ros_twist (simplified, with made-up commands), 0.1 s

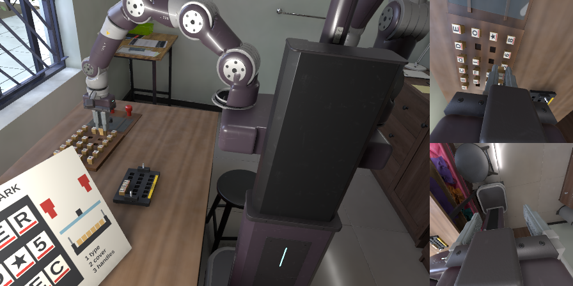R 307 -167 279, 0 0 -100, 0 -100 0, 94. L 161 644 92, 0 0 -100, -8 -100 0, 16. Base. Camera -739 223 661, 84 1 -54, 8 -99 10

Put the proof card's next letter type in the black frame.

right_twist: {linear: {x: 0.000, y: 0.000, z: 0.000}, angular: {x: 0.00, y: 0.00, z: 0.00}}
right_gripper: {position: 0.094}
left_twist: {linear: {x: -0.181, y: -0.150, z: -0.002}, angular: {x: -0.03, y: -0.02, z: 0.07}}
left_gripper: {position: 0.013}
cmd_vel: {linear: {x: 0.000, y: 0.000}, angular: {z: 0.00}}
